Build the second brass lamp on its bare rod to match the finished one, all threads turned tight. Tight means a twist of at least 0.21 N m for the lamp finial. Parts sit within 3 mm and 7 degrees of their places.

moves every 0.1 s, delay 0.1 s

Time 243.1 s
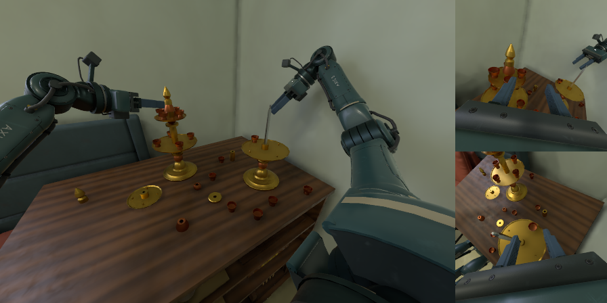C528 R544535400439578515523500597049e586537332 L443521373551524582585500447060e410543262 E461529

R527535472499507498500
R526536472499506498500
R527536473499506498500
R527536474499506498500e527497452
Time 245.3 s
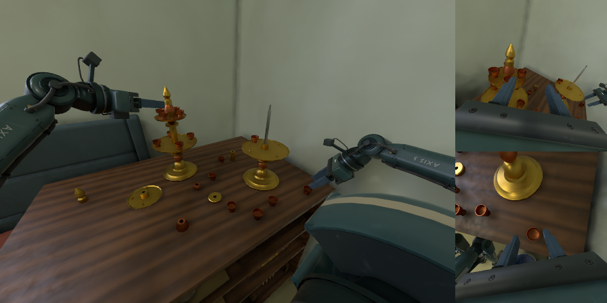C528 R580593364455584529555500584049e618540274 L443521373551525582585500447060e410543262 E461529

R496514505
R495519505
R496519504
R499517501e500506503
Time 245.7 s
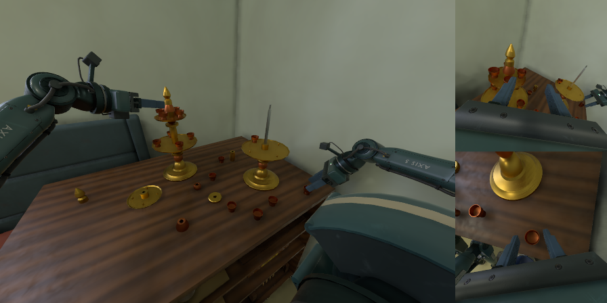C528 R578597366455584529555500584049e618540277 L443521373551525582585500447060e410543262 E461529

R500512500
R500508500
hold
hold
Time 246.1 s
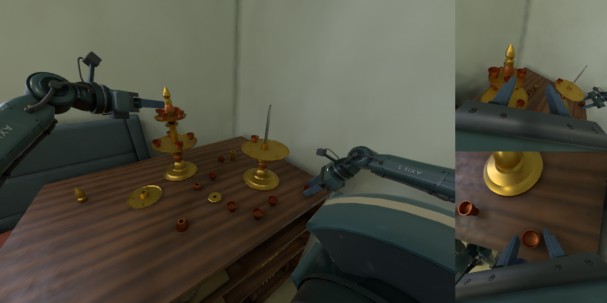C528 R578604367455584529555500584049e618542278 L443521373551525582585500447060e410543262 E461529

R500500500500500500460
R500500500500500500460
R500500500500500500460
R500500500500500500466
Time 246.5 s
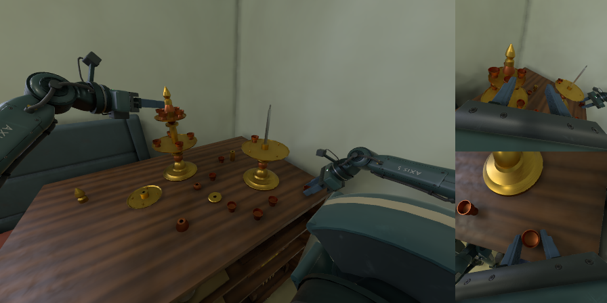C528 R578604367455584529555500584034e618542278 L443521373551525582585500447060e410543262 E461529

hold
hold
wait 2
R500493500
R499485500
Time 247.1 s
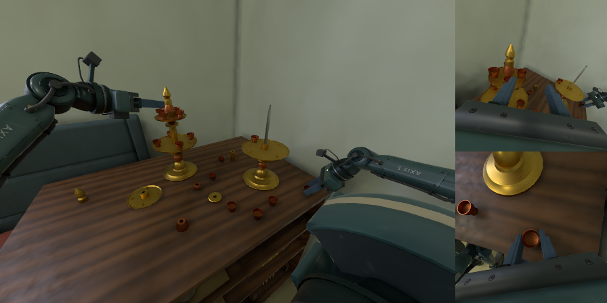C528 R578604366455584529555500584032e618542278 L443521373551525582585500447060e410543262 E461529

R496474498500501500500
R492464497500502500500
R484457494500504500500e500491493
R476454491500506500500e500492493
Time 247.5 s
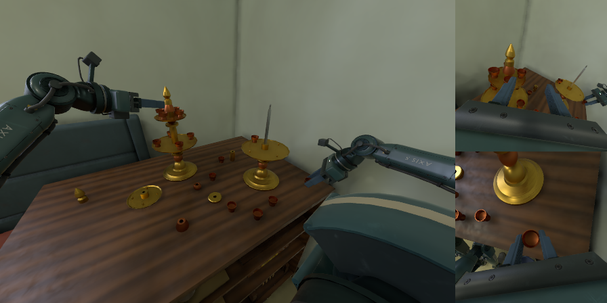C528 R575591366456585530557500582032e618539276 L443521373551525582585500447060e410543262 E461529

R471454489500507500500
R470454488500507501500
R469455488500507501500
R469455489500507500500e498492509
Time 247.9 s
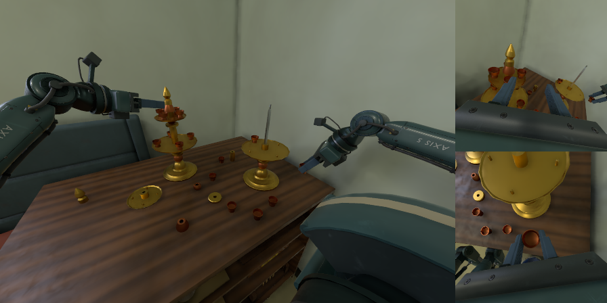C528 R563572361459584535565500576032e618535274 L443521373551525582585500447060e410543262 E461529

R466456493500508500500
R463460498500509501500
R458470509500510501500
R456481520500511501500
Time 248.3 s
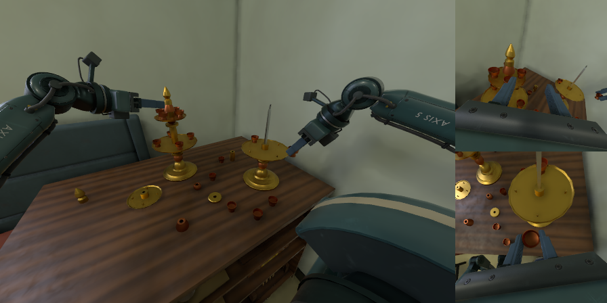C528 R548554358464584540574499567032e617530281 L443521373551525582585500447060e410543262 E461529

R456494531500512500500
R459504536500512500500
R463508536501511501500
R468509533501509501500
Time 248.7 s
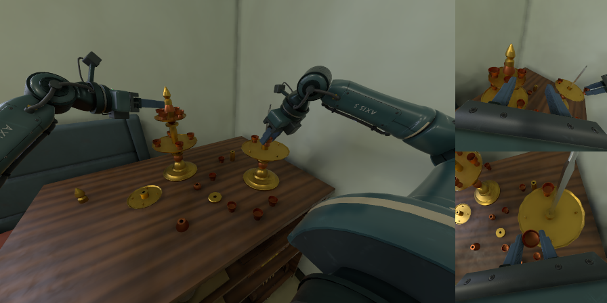C528 R530552371471585545584500554032e608531307 L443521373551525582585500447060e410543262 E461529

R476511526501507500500
R482512519501505500500
R491511510501503500500
R497509503
